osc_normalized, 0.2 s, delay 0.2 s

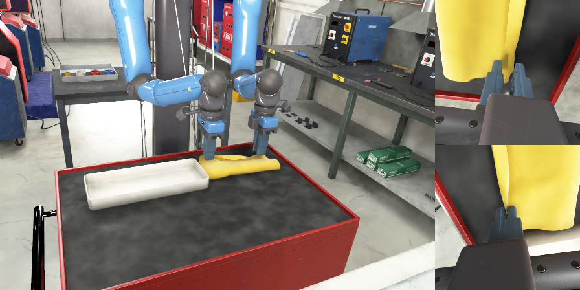R 412 -45 992, 0 0 -100, 100 -4 0, 2. L 421 129 992, 0 -1 -100, -100 3 0, 16. Base. Camera 1248 -419 1485, -81 39 -45, 40 91 7

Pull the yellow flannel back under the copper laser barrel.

[0.000, 0.000, 0.000, 0.000, 0.000, 0.000, 0.66, 0.000, 0.000, 0.000, 0.000, 0.000, 0.000, 0.66, 0.000, 0.000, 0.000]
